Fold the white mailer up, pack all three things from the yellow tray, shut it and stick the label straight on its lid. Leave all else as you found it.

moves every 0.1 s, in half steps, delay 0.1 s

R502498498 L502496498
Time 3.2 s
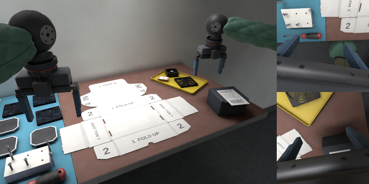C531 R577598457500600500598500518110e687560395 L444581353500600500598500518110e404558237

B501495505
B503483517
B505469532
B508457545
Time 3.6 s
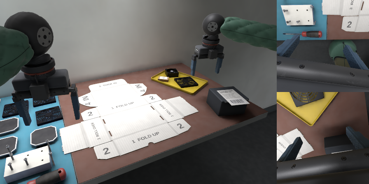C531 R573598457501600500598499521110e686560398 L443581348501600500598500521110e407558234

R509496498 B510449551
B510447553
B509452550
B507462539
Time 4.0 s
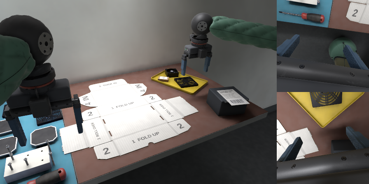C531 R561598459500600500593500536110e681560418 L450580332500600500593500536110e430557213

B504474526
B502489512
hold
hold
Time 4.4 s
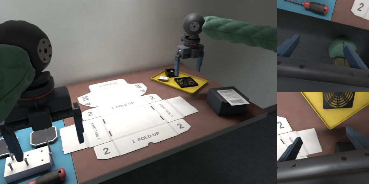C531 R554598459500600500591500542110e675560428 L452581325500600500591500542110e443558202

hold
hold
hold
hold
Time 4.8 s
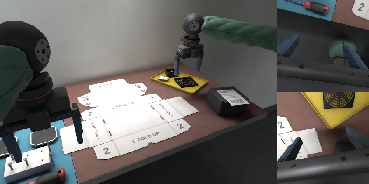C531 R554598459500600500591500542110e676560428 L452581325500600500591500542110e443558203

hold
R495498493500500500480 L506498501500498500460
R466502470494504499500 L526504522500482500460e494482529
R431506442487506495500 L548510545502466500460
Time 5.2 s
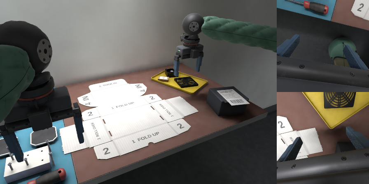C531 R553598458500600499591500542109e676560428 L453581326500600500590500545108e443558203

R413508430483506494500 L558516555502460500463
R411510429485508495500e393516485 L558514554502460498500
R415506430485508495500e396508479 L556510551502460498500
R414506426484506497500 L556510551502458498500
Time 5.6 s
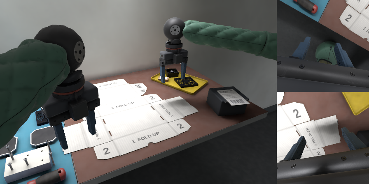C531 R533601443505599487593500536090e657562426 L464585338500600501572499569060e442550213

R415508428484508497500 L556512551504460501500e495472562
R416514433485508495500 L554512551504460501500
R412524432485506495500 L554516551502458498500
R416532435484506497500e396532459 L553518548502460498500
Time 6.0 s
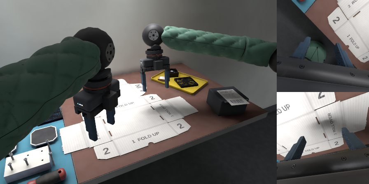C531 R514604428508596475595500531090e636565421 L476588349500600503547498588060e442542225

R421540438484508497500e401536456 L549522546502460498500e504470564
R423546440485508495500e398544451 L548528545502460498500e504470564
R421550440485508495500e396546443 L544536542504460499500e505476562
R428550445486506497500e406544443 L539542537504460501500
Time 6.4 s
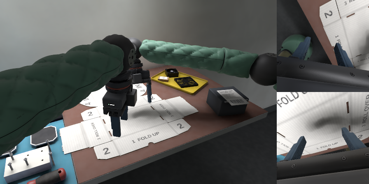C531 R495614414510592463597500526090e616572412 L487595360500600504518497598060e443535238

R457538464492504498500 L537550535502458500500e501502564
R492522490498502500500 L534552532502460498500e494524558
R504514501 L534554530504460499500e494526554
R504516499 L533554528504460499500
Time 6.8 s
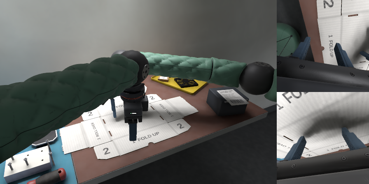C531 R487622409511590457597500523090e606578406 L494607368498600505486495599060e443534250

R502516498 L531554527502460498500
R502516498 L527554524502460500500
L517532516502476500500
R502516498
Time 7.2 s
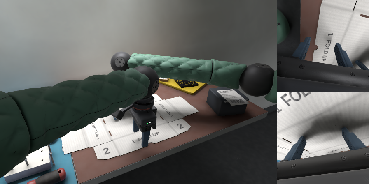C531 R487624409510590457597500523090e605579406 L500619373497600506458493590060e444536261

hold
hold
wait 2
L502494498
L504492499
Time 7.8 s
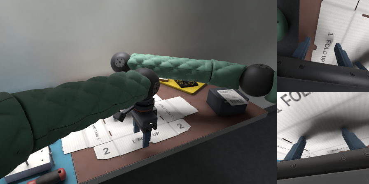C531 R487624409510590457597500523090e605580405 L500620374497600506457493590060e444536262

hold
hold
hold
L502510502
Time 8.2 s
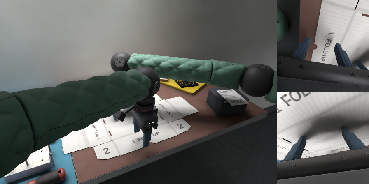C531 R487624409510590457597500523090e605580405 L500619373497600506457493590060e444536262

R502514498 L499522504e501506516
L499526504
R502512498 L499524504
L500516502
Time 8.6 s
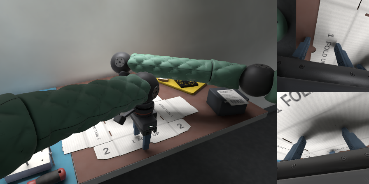C531 R487624409510590457597500523090e605580405 L500624374497600506457493590060e444537263

L500502502
L498502508
L495500513
L495500515
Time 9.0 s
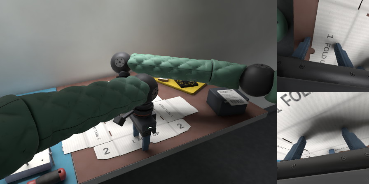C531 R487624409510590457597500523090e605580405 L500625375497600505457494590060e444537265

L496498509
L497492505
L499484506
L499476506
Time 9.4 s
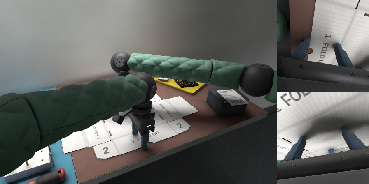C531 R487624409510590457597500523090e605579405 L499624377498600505457494590061e444538266

L499470506
L498466510505500503500
L497464512507500504500e504488501
L495462515507498504500e506484501
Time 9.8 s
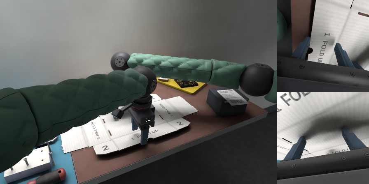C531 R487624409510590458597500523090e605579405 L498619377497600507457493590061e444536265

L491460521509498504500
L490462527511500505500
L487466530513500507495
L487472532515500507500
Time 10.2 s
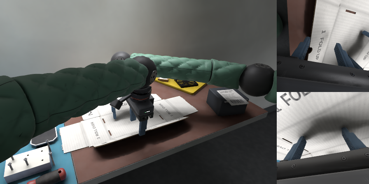C531 R487624409510590458597500523090e605579405 L497612381494599512457487589062e445533264

L485478533519500508489
L487488532521500509500
L487496532522500511489
L487504530524498511500
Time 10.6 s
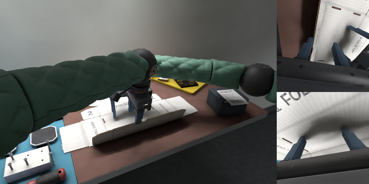C531 R487624409510590458597500523090e605579405 L494606387489597523458475587039e445532263

L488510528526500512492e497510497
L490518527528500514500e494516499
L491522523526500514492e486540499
L492532519526500512500e480562498
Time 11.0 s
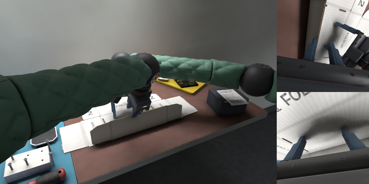C531 R487624409510590458597500523090e605579405 L491605392481590540462456581020e445532261

L494534517524500511500e480566500
L495538511522500511500
L498540508517500508500
L500512508511500505500
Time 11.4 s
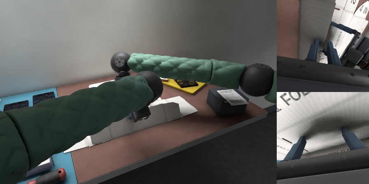C531 R487624409510590458597500523090e605579405 L489610396474579555466439571021e441543259

hold
hold
hold
L507484485485500495500
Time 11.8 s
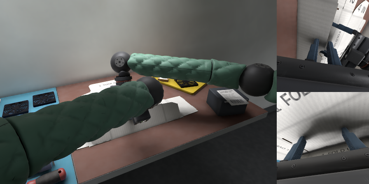C531 R487624409510590458597500523090e605579406 L489611397473577558467436569021e441545259

L515472470472500488500
L521470460468500485500e507474504
R510506494500500500480 L527480451470500485500e504482499
R534478503502504500500 L531486443472500486500e503490497
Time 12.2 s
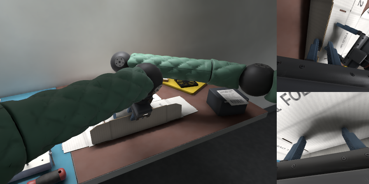C531 R487624409510590458597500523090e605579406 L492607390480589542462454580021e442541258

R562448516504510499500 L527486442476502489540e500496492
R585434531511522498500 L502486455481508494540e497504485
R597440533517534498500 L474488470484516497540e494512478
R599450536519538496500 L460492477486518497540e493518478
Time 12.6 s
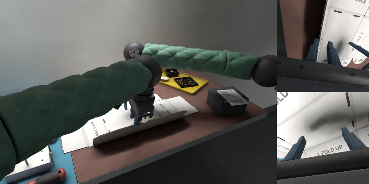C531 R501614414506593463599498510079e620574414 L494606379488595527463470588032e442539255

R599450536522538494500 L455494480486518497527e494516482
R599452534522538494500 L453494480488518497500e495516485
R597454523519538496500 L457494480488520497500e495516487
R588466482521538496500 L457494480488520497500e496514491
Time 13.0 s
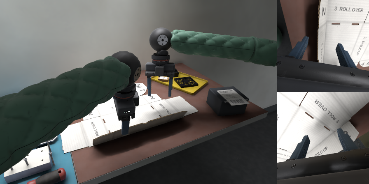C531 R522604421500598478598495480070e645565423 L483605375493598519476480595070e441542248

R570488433519536496500 L460498479488518499500e497510495
R553508409520538494500 L458508479488518499500e498512502
R538530408519536496500 L461518481488518499500e497514505
R522564435515526497500 L470530485488520497500e497514512
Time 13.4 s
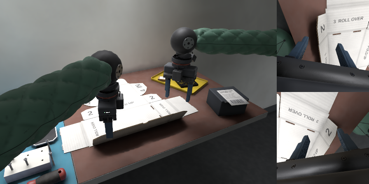C531 R536603407499600494588498452070e661557426 L474606371497599511490489599070e440545244

R512588472509516498500 L480538489488520497500e498512520
R506564493502508498500 L485544493488520499500
R504520499 L487540493488518499500
L493522494
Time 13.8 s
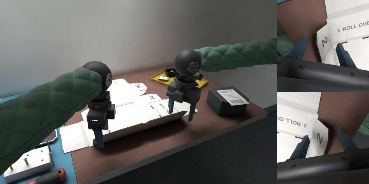C531 R538617402500600500582500443070e662560426 L469615369500600502505498600070e439547245

hold
L503496497500500500500
hold
hold
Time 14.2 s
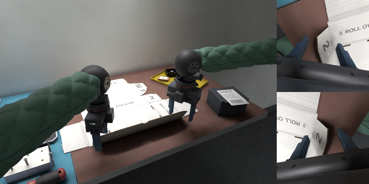C531 R538617401500600500582500443070e662560426 L468617368500600500508500600070e439548246

hold
hold
R504496499
hold
hold
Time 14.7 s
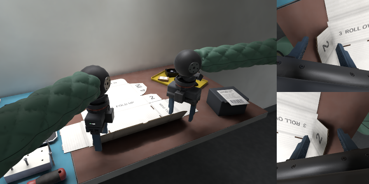C531 R538617401500600500582500443070e662560426 L468617368500600500508500600070e439548246

hold
R495494515500500500460 L495494513500500500460
R489492530500500500460 L486490528500500502460
R488492536500500500460 L482490535500500502460
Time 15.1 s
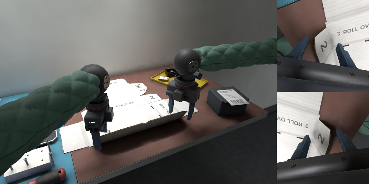C531 R537616404500600500582500443055e662560426 L467617370500600500508500600070e439548247

R488494534500500500460 L485492533e506488540
R486492534500500500470 L485492532502502500460
R489494530 L485490530502502500470
R497508516 L492494519
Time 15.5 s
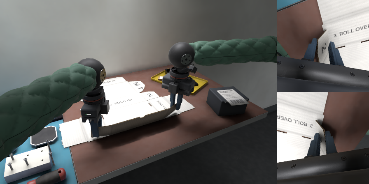C531 R534613412499600501582501442011e660560426 L463615378500600500509500600024e440546253

R501514506499492496500 L498498510500504500500
R494510509501464496500e476508497 L501498513500534500500
R481510512502432498500e466508495 L507498524502568502500
R473510512504418499500 L516498532502584502500
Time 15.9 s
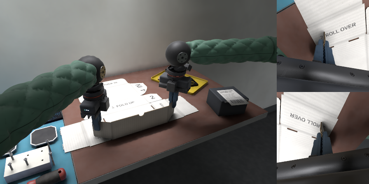C531 R531614414499600499591500459002e658560426 L463615382500600500526500596002e441545257

R472510506504416499500 L522498531500582502500e506504546
R471510500504416501500 L529498527502582502500e507500544
R471510494504416501500 L534498522502584500500e506504540
R472510486504414501500 L539498519502584500500e505508536
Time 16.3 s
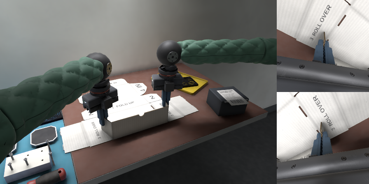C531 R524614415500600499598500520002e651562425 L468615388500600500578500562002e442545264

R474510480502416500500 L542498513502582500500e505508534
R477510475502414502500 L545498508500582500500e504508529
R480510469502416502500 L546498504500580500500e503510525
R485510464502416502500 L547498498502582500500e503510523
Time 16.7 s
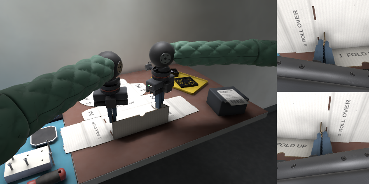C531 R518613411501600499567500574002e644563423 L476615391500600500600500503002e442546269

R488510461502416502500 L547498490502582500500e501510515
R495510458500418502500 L545498483500580500500e500512510
R499510459500424502500 L541498482500574500500e500512510
R500510473500456502500 L527498489498542500500
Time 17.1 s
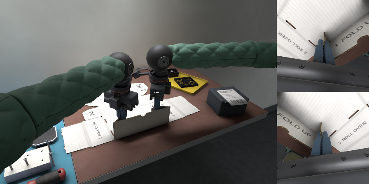C531 R516613404500600500509500600002e641564422 L484615389500600501583500444002e442547270

R500510492498498502500 L511498498498500500500
R503510513498546502500 L492498510498454500500
R506510530500584502500e503510503 L474498517500416500500e504498517
R515510536500600502500e513506505 L462498514500400500500e504494511
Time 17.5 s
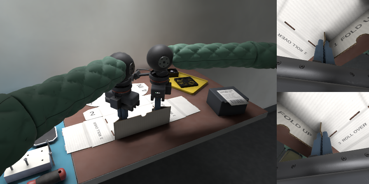C531 R516614405501600500521500598002e641564422 L483615389501600500589500454002e442547270

R523510536502606502500e521506507 L458498507502394500500e502496502
R532510530503602503500e527506508 L458498495502396502500e499498494
R534510524503592503540e529506508 L463498490502406502540e498502491
R524510513503558503540 L477498491502442500540
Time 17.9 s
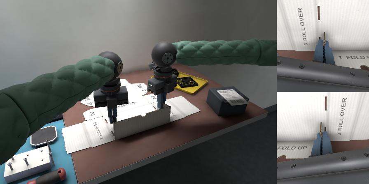C531 R521614413501600499584500555002e646563423 L474615390500600500595500530002e442545269

R511510505502520502540 L493498496502480500540
R504508501502504500540 L500498498500496502540
R502496498502500500523 L504496499500500502525
hold
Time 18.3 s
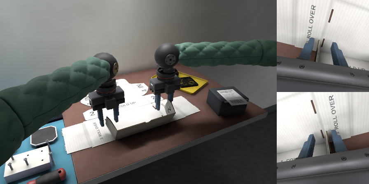C531 R523615414501600499592500540042e649563424 L472616390500600500589500546050e442546267

L503494497
hold
hold
L502498500
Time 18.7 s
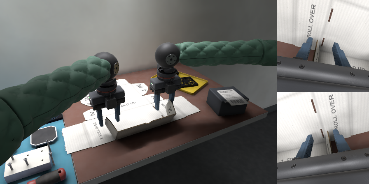C531 R523615414500600500592500540051e649563424 L472615389500600500589500546050e442545267

hold
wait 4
R502496498 L503498497
hold
L502496498
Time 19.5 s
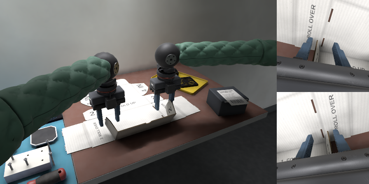C531 R523615414500600500592500540051e649563424 L472615389500600500589500546050e442545266

hold
hold
R501498535 L476496524
R497498571502500502509 L451498549500500500510
R495504581499500504500 L445504558501502496500e510508555
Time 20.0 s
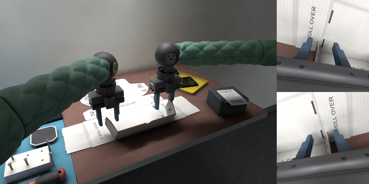C531 R523615417500600500592500540051e650563424 L469615391500600500589500546050e442546268

R494506576497498503500 L447506556503504495500
R494506572499496506500e482516498 L450504551
R494506572499496506500 L448504550505502497500
R496506573499498506500 L452506551503504495500
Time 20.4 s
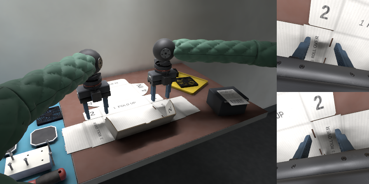C531 R521617434497600498591503541060e649565425 L457617404503600501590497544060e444547277

R495508569499498506500 L453508549503504495500e515520563
R497502542 L473504531
hold
L503492497
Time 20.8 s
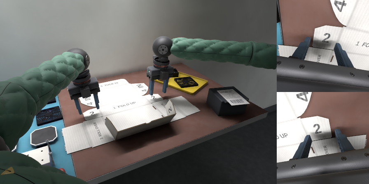C531 R520619448494600497590507543060e648568424 L447619414507600503590493542060e446549285

hold
hold
R502500500
R502500500 L502500500
